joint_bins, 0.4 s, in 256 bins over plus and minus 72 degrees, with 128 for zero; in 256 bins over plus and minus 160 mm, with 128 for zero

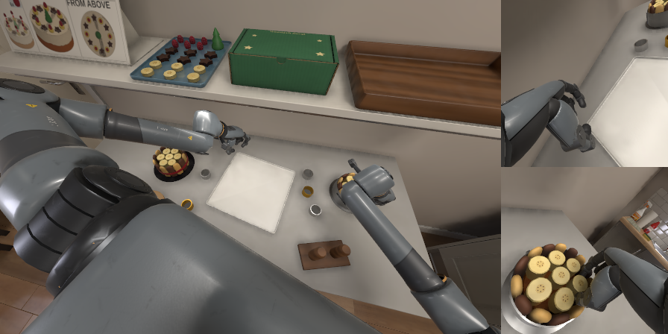R joints 24 37 -48 103 7 -99 103, 551 -214 69, 0 0 -100, 61 -80 0, 16, tips 15 24 124, 26 69 125, 6 44 71, -13 40 63. L joints 21 94 -58 124 34 -27 57, 490 320 106, 0 -1 -100, -97 26 0, 19, tips 17 -22 108, 26 -71 109, 6 -44 75, -13 -40 67. Torso joints 737. Base. Head 30 56. Camera 112 36 660, 48 28 -83, 50 -87 0

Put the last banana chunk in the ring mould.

128 128 128 128 128 128 128 32 129 127 128 128 128 128 128 128 128 128 128 128 128 128 128 128 128 128 128 51 128 128 128 128 128 128 128 128 128 128 128 128 128 128 128 128 128 128
